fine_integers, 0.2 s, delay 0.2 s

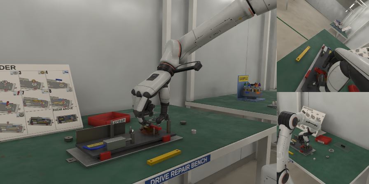R 406 430 56, 0 0 -100, -33 94 0, 13, tips 25 42 155, 25 91 157, 9 61 105, -14 57 94, -30 56 85. Camera -282 726 259, 94 -33 -12, -33 -94 0
40560,43044,5625,5274,-30931,-69,1293,2463,4211,15465,2495,9134,15694,871,6134,10522,-1380,5691,9362,-3038,5555,8464

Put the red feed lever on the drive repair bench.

40556,43012,3950,5142,-30951,-60,1284,2470,4178,15429,2490,9123,15695,866,6144,10545,-1381,5690,9427,-2974,5574,8509
